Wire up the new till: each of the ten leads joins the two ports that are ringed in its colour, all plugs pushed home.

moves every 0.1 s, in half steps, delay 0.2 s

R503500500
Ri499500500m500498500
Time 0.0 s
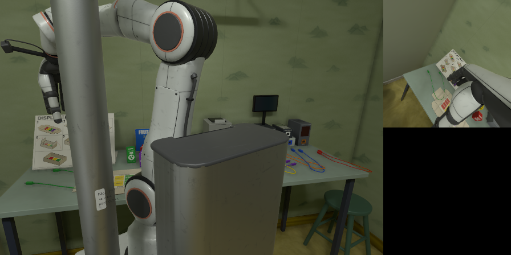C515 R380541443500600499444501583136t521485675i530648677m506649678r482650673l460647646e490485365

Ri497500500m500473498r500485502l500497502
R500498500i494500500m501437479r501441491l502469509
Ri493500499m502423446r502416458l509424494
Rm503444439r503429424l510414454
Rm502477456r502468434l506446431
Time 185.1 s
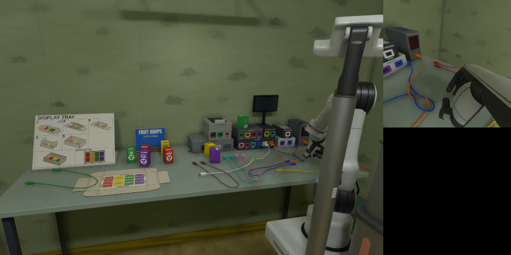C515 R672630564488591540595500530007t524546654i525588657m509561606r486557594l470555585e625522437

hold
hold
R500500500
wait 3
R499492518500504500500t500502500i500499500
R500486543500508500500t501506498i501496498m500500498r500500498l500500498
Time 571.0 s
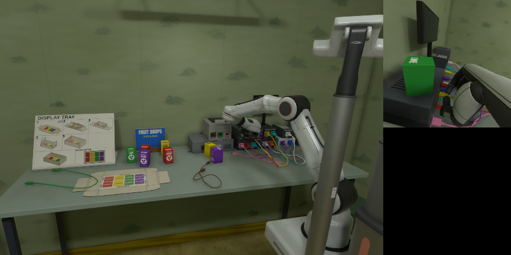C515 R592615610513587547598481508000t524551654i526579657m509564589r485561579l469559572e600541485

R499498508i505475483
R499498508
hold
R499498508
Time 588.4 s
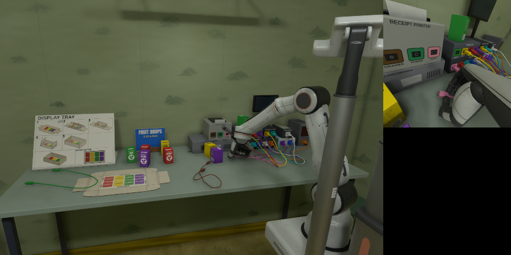C515 R562641589470591530564496577002t527549653i526583655m509562600r486557589l470556580e608530467

R500466500502506499500m500500496r500501496l500501497
R497452500500518500500t501522488i505479487m500500496r500501496l500501497
R495454496500528503500t500518491i504482490m500500496r500501496l500501497
R495460496500532503500t500520490i504480489m500501496r500501497l500501497
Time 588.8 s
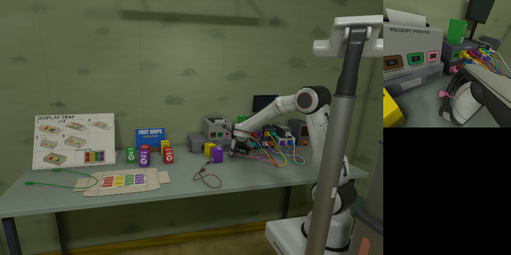C515 R563637590472591531567495574001t527550654i525583656m509562594r486558583l470558576e608529466

R495464496500534503500t501522488i505478487r500502498l500501498
R492464496500534503500t501523488i504477486m500502498l500501499
R493464498500534503500t501525487i505475485r499502499
R493464498498534501500
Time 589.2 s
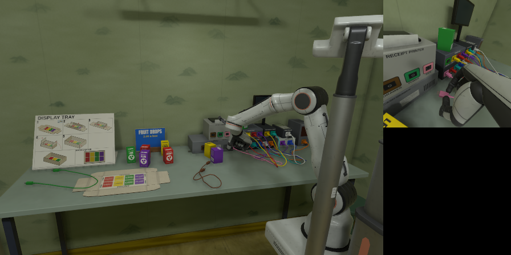C515 R562628590478590537583497556001t526550654i525583656m509563589r486559580l469559572e606530466

R493464498497532502500
R493466498500532503500
R494466499500532503500
R493468500500528503500
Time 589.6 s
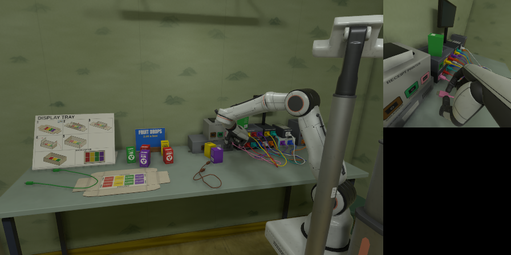C515 R560622589486590540593498537002t526551654i527584657m509564589r485561579l469559572e601532469

R494472505500522503500
R495476514498514501500
R497480520500506500500
R499488516
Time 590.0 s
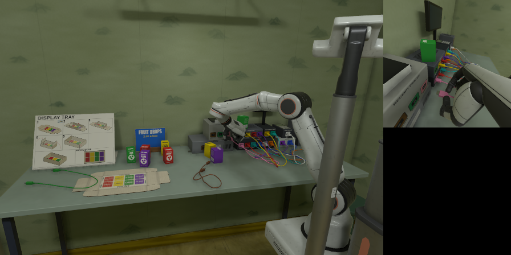C515 R559614590493590543599500515001t525551654i527584657m509564589r485561579l469559572e596536474

R500496507t503522488i504476485
R501498504t502518491i503480489m500501499r500502498l500501499
Rt502514493i502484491m500501497l500501498
Rt501510496i501487494m500501498
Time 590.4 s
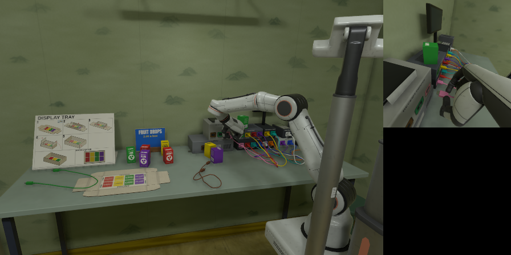C515 R558613593494590543599500514001t525551654i526584657m509564589r485561579l469560572e594538477

R502498499m501500500l501500500
Rm500499502r500500501l501499501
hold
hold
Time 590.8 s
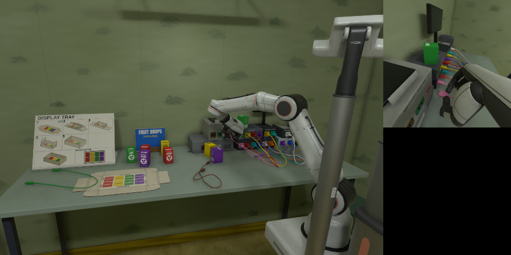C515 R558613594494590543599500514002t525551654i526583657m509565587r486562578l468561570e594539477

hold
R500492510492502499500
R496488521486502498500
R495492524489500498500t502512494i502487493r500499500l501500501
R498496517t503515493i503484491m500500501
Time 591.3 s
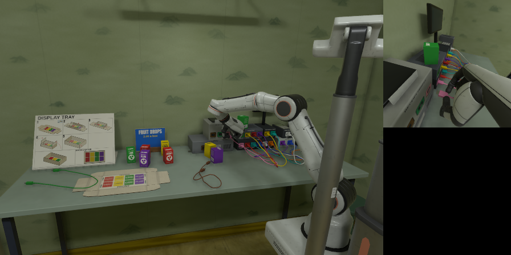C515 R558612595494591541599500513002t525551654i526583657m509564588r486562579l468560571e593540479

R500496513t503518491i503482489
R501498512501500502500t503520490i503480488
R500500510t503516492i502483490m500500499r499501499l500500499
R499498508t502512494i502487493m500501498
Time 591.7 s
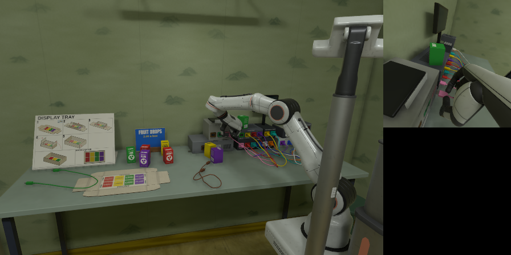C515 R557612598495593536599500513002t525551654i527583657m509564589r486561579l469560572e590545484

R499496506t502511495i501488494m500500499
Rt503512494i503487493l501500500
Rt503515493i503484491l501500501
R501498504t504518492i504482490m500500501
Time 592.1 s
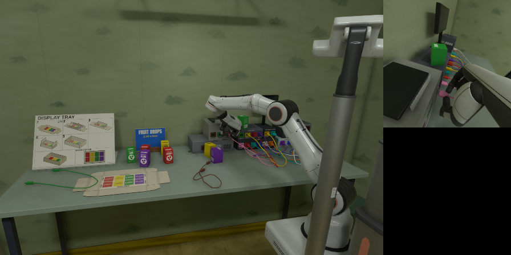C515 R557612600495593536599500513002t525551654i525583657m509565588r485562578l468560571e590546485

Rt504520490i504480488
Rt505522488i505477486
Rt505525487i503475484
R501498504500500500500i504475484
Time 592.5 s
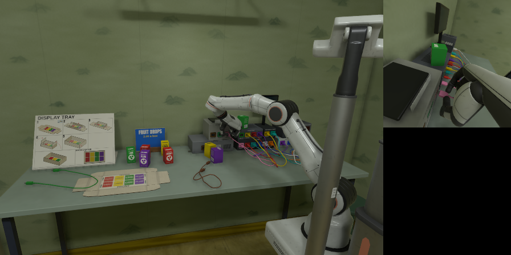C515 R557612601495593536599500513002t524551654i527583657m509564589r485562579l468560572e590546485

hold
hold
R502498503
R502498506
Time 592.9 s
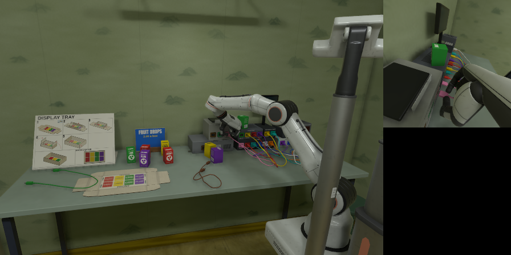C515 R556612601495593537599500513002t524551654i525583657m509564589r485562579l468560572e589546486

R502498509
R501498512
R500498513
R500498513
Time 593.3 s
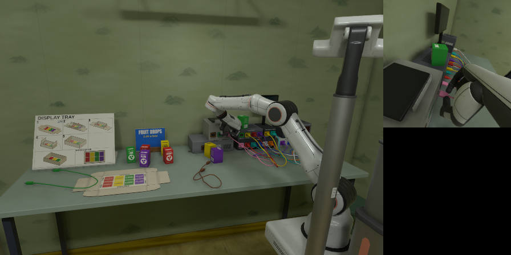C515 R556612601495593536599501513002t524551654i525583657m509564589r485562579l468560572e589547486

R501498512
R501498512500500500500
R500500510
hold
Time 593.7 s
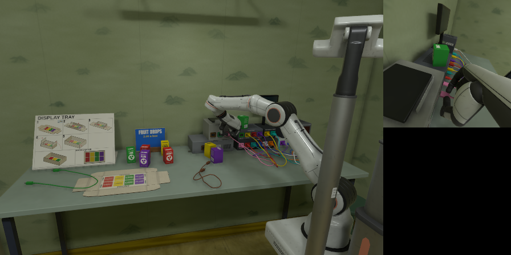C515 R556611603495593536599501513002t523551654i525584657m509564589r485562579l468560572e589548487

hold
hold
R502500506500504503500
R502500506499508506500
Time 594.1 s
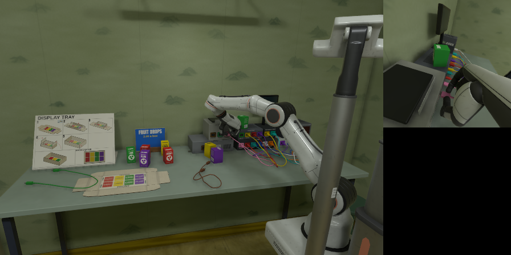C515 R556611603495593536599501512002t523551654i525584657m509564589r485562579l468560572e588549488

R500500507502502499500
R500500507503496490500t507525486
R500502507501494492500
R502504509
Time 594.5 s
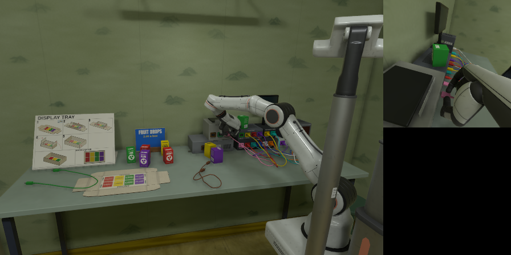C515 R556611603496593537600501510002t523551654i525584657m509564589r485562579l468560572e588549489

R502502509499502506500
R502502509497506510500
R503500510498502504500t504524487
R501500512500496497500
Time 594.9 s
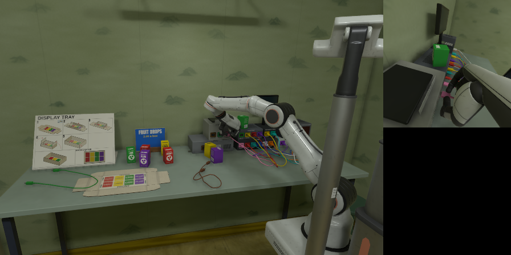C515 R556612603495593537600501510002t523551654i525584657m509564589r485562579l468560572e588549488

hold
R500500507499496498500
R502498503499498498500
hold
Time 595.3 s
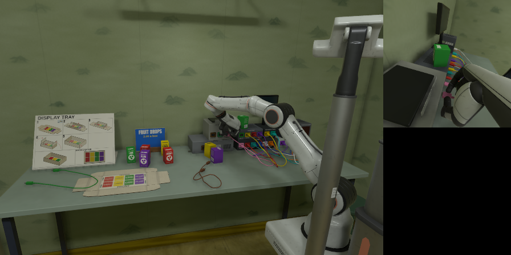C515 R556612605495593537599501511002t522551654i525584657m509564589r485562579l468560572e588550489

hold
R500498503500504503500
R500496503499508506500
R498496504500502500500
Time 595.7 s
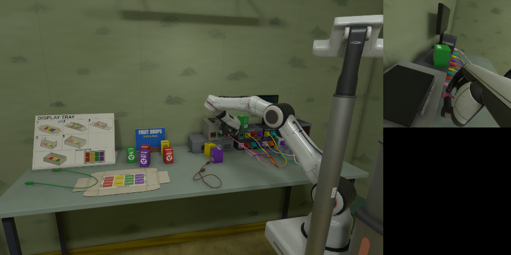C515 R556612605495593537599501511002t521551654i525584658m509564589r485562579l468560572e588550489

R498496504501494492500
R499500506503492490500
R499502506
R499502506499502506500
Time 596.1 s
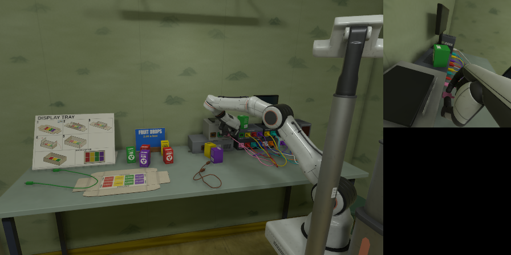C515 R556612605497593537600499510001t521551654i525584658m509564589r485562579l468560572e587551490

R499500506498508511500
R499500506498502504500
R499498506499494496500
hold
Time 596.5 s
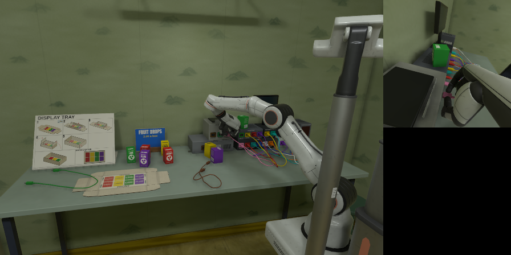C515 R556612605495593537600503507001t521551654i525584658m509564589r485562579l468560572e587551490

hold
Rt508524487
hold
hold
R498498507500506503500
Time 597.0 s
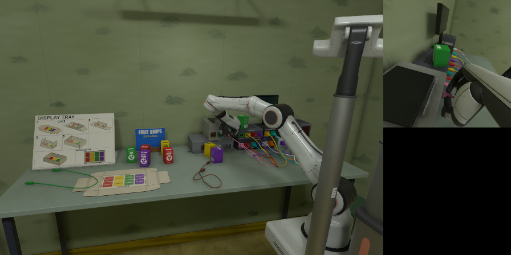C515 R556612605496593537600501509001t521551654i525584658m509564589r485562579l468560572e587551490

R498498507499512506500
R496498508499506498500
R498498507500498490500
R498500507501494492500
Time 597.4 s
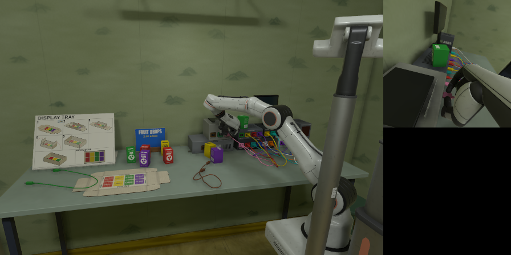C515 R556611605496593537600503505001t521551654i525584658m509564589r485562579l468560572e586553491

R498504507
R499504508499502506500
R499502508498506511500
R499500508499502506500
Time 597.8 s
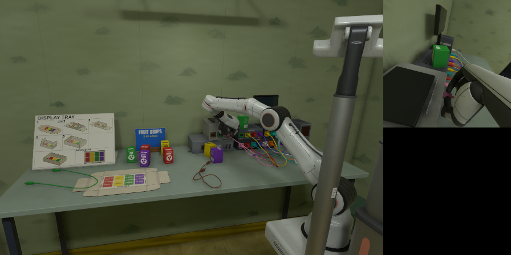C515 R555612605499593537600498506001t522551654i525584658m509564589r485562579l468560572e585554492

R499500506499496496500
R499500506501494494500
hold
hold
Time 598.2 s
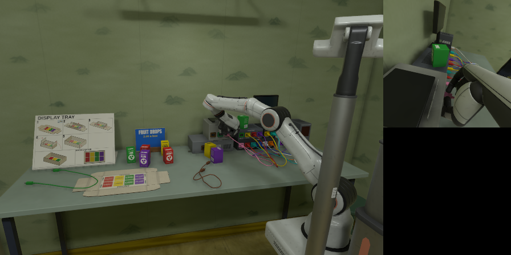C515 R555612605497593537600502503001t522551654i525584657m509564589r485562579l468560572e585554492

hold
R500500500
R500500497
R501500494
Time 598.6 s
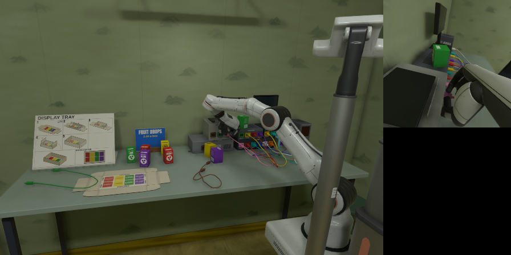C515 R555612606498593537600501505002t522551654i525584658m509564589r485562579l468560572e585554492

R501498494
R500498497
R500498503
R497498510
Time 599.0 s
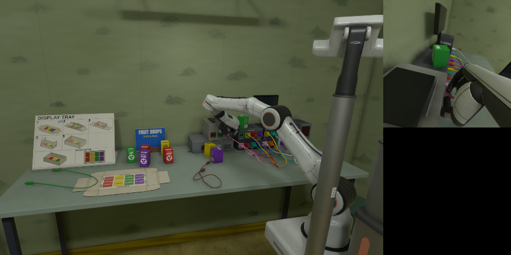C515 R555612605497593538600500506002t523551654i525584657m509564589r485562579l468560572e586553491

R497498515t505524487
R498498514
hold
hold
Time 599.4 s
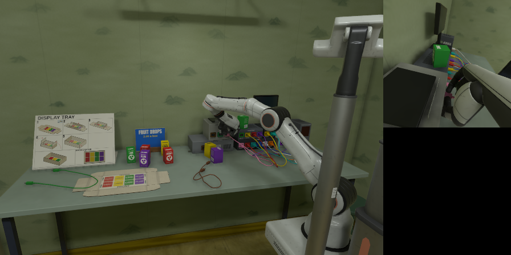C515 R555612606498593537600501505001t521552653i525584658m509564589r485562579l468560572e585555492

R495498506499498498500t504512495i503486493
R494500505t501500500i500499500l500500501
R494500505499496498500t500499500i500501500l500500501
Rt500497501l501500500
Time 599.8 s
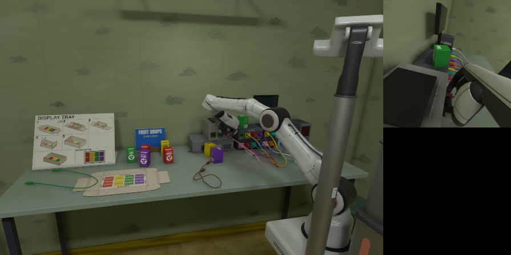C515 R555612606498593537600500505001t521553653i525585658m509564589r485562579l468560572e585555493

R498496501t500496500i500500499l501500500
R500490497t500496500i500500499
R502480496t502493501i500502499m500498506r500498505l501497503
R502470493t503492502i500501498m500497510r500499506l501499503
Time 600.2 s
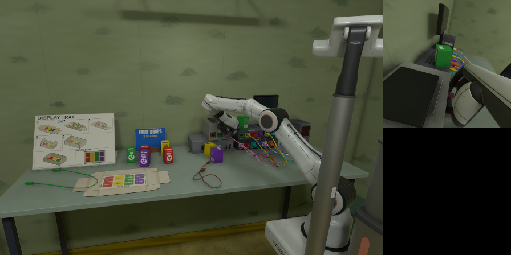C515 R554612607498593536600500507005t520550653i524589659m509564589r485562579l468560572e584556493

R506462478503496500500t504493502i500501498m500497511r500497509l501499506
R511462464504492499500t504495501i500500499m500500509r500499504l501499504
R513466455507490500500t502500500i500499500m500501506r501496506l502497505
R512476456506490501500t500502499m500500503r501498505l501498505
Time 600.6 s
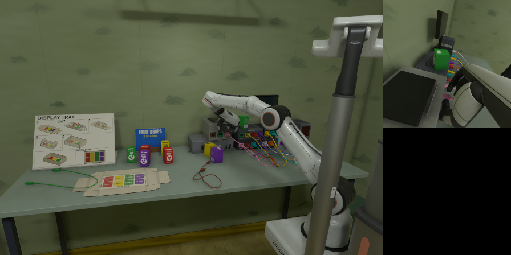C515 R555606604497593538600500509013t524542655i525590656m509561600r485559587l469558577e586553491

R510488467503492500500t499503500m500500503l501499506
R507494482502494499500t499502500r500500503l500500503
R504498492500498500500l500500502
hold
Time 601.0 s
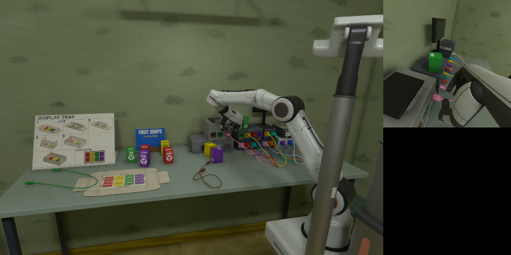C515 R557601597494591541599499516011t524543655i525590657m509561604r486557592l470555583e592541480

hold
hold
B500501500
B500509500
B500524501
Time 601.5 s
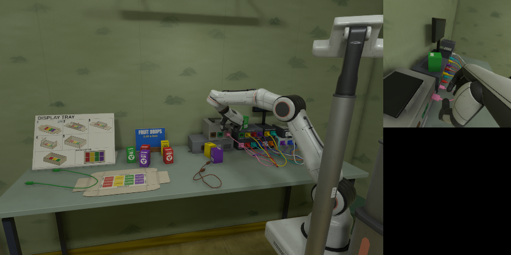C515 R557601596494591541599499516010t524544655i525590657m509561605r486557593l470555584e593540479

B500539502
B500549502
B500553502
B500550502
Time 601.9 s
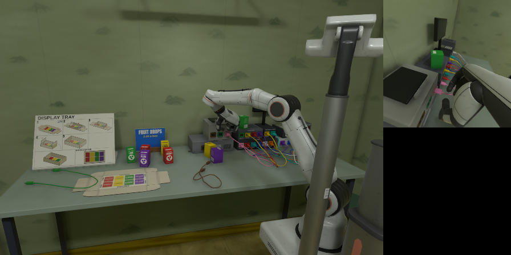C515 R548601594493591541599500517010t524544655i525590657m509561605r486557593l470555584e584540477

B500540501
B500526501
B500511501
hold
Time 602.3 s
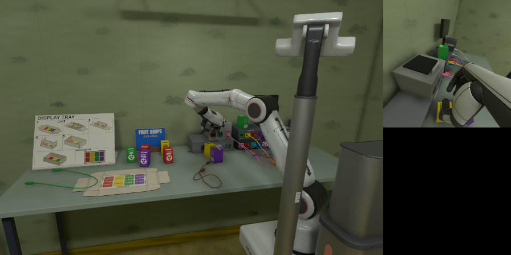C515 R525601589494591541599499517010t524544655i525590657m509561605r486557593l470555584e563540472

hold
hold
hold
hold
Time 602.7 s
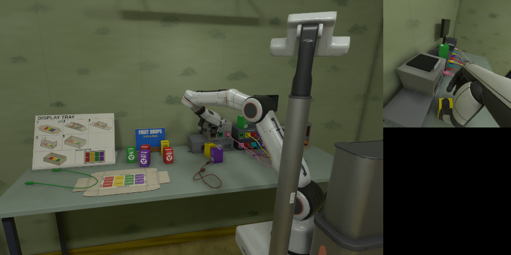C515 R523601589494591541599499517010t524544655i525590657m509561605r486557593l470555584e560540472

hold
R503498498t500499500i500501500
R507502490500498500500t499494500i499506500
R511506482497496500500t499488501i499511499
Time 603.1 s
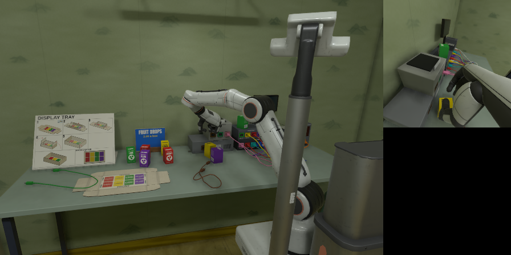C515 R523601589494591541598499517010t524544655i525590657m509561605r486557593l470555584e560540472

R515508473497494500500t497485509i497515509
R520510467497494500500t496485517i497517520
R524514459496492498500t499488518i499508517
R524516456494490499500t500493512
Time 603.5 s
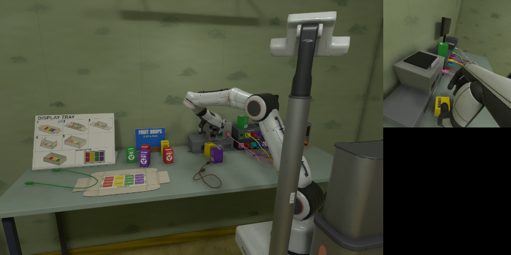C515 R525603585493592539598499521031t522530660i522604663m509562605r486557593l470555584e562537468

R524516456494490499500i500501502
R524514456494492499500
R523514460494492499500
R521512464496494498500t500499500
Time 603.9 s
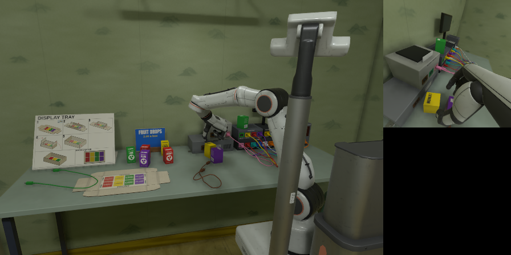C515 R530607575490593535596499528044t521521676i522611676m509562606r486557593l470555584e569531460

R519510468496494498500
R515510471496494498500
R515508476497496500500
R511506479497496500500
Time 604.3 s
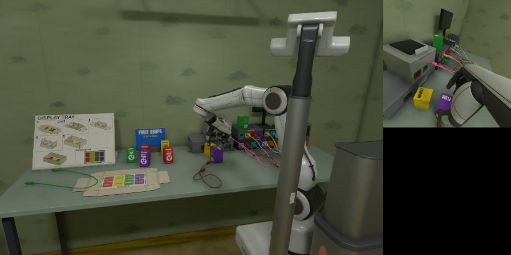C515 R533610568489594532594499533045t521520676i521612677m509562606r486557593l470555584e574528454

R509504483
R509504486497498500500
hold
hold
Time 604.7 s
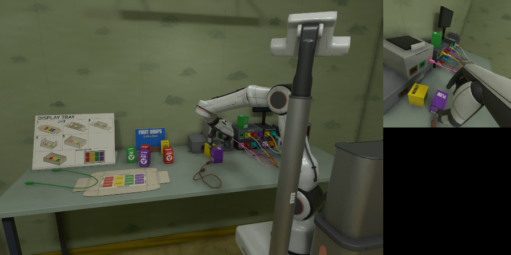C515 R535612564489595531594499535045t521520676i521612677m509562606r486557593l470555584e577526450

hold
hold
R500518507
R498536514
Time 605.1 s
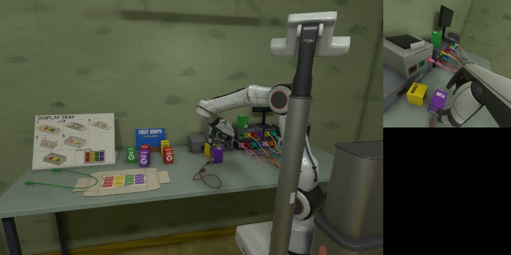C515 R536612563489595530593500535045t521520676i521612677m509562606r486557593l470555584e577526450

R498548511
R501548504
R502540499
R502530499
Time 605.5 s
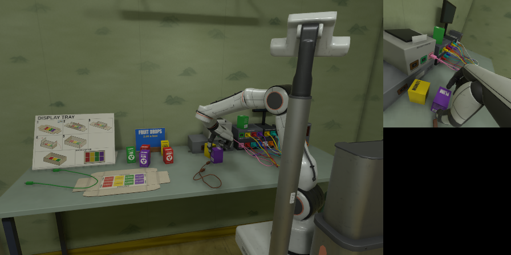C515 R535620565489595530594500535045t521520676i521612677m509562606r486557593l470555584e575527453

R502516499
hold
hold
hold
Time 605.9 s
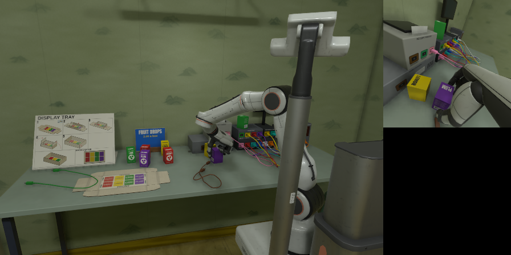C515 R535626566489595530594500535045t521520676i521612677m509562606r486557593l470555584e573528455

hold
Rt500503495i500495491
Rt500505491
Ri500496491
Rt500499500i501496491
Ri501496491
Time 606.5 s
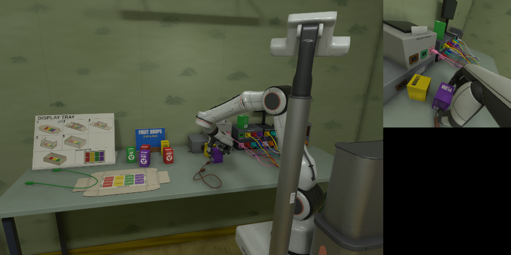C515 R535626565489595530594500535041t521523674i521608672m509562606r486557593l470555584e573528455

Rt500502497i501497494
Rt501506488i499502504
Rt501506488i499503505
Rt500503497i500498499
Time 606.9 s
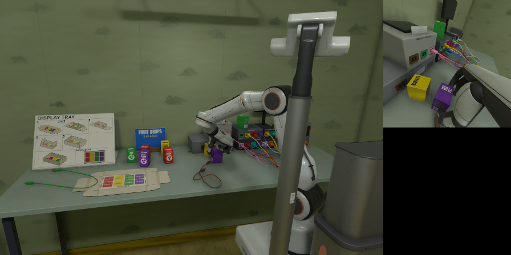C515 R535626566489595530594500535037t522524671i523603659m509562606r486557593l470555584e573528455

Rt500501505i502494494m500500498r500501499l501500499
Rt500504506i502492495m500499495r500500496l501501496
Rt500507502
Rt501509498i501495497m500500495r500500496l501501496
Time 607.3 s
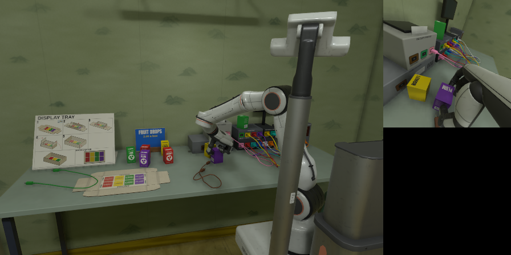C515 R535626565489595530594500535033t522528663i522603661m509562605r486557593l470555584e573528455

Rt501509496m500500495r499500496l501501496
Rr499500496
Ri500495499m500500496r500501496l500501497
Rt500507498m500500496r500501496l500501497
